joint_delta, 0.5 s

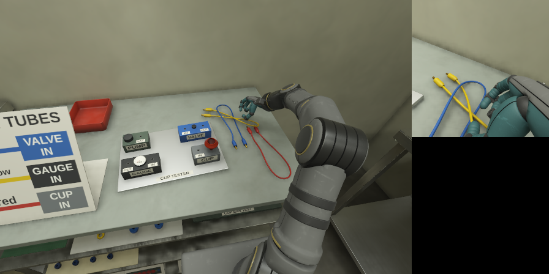R joints 39 35 18 81 45 48 -43, 591 -100 60, 4 52 -85, 100 1 5, 13, tips 14 22 90, 14 58 91, 6 37 62. Torso joints 435. Base. Head -10 46. Camera 19 144 558, 68 -12 -72, -17 -98 0

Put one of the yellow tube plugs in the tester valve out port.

R327698459206428492670501t500500500i500499500m500500500 B500500500 E500500
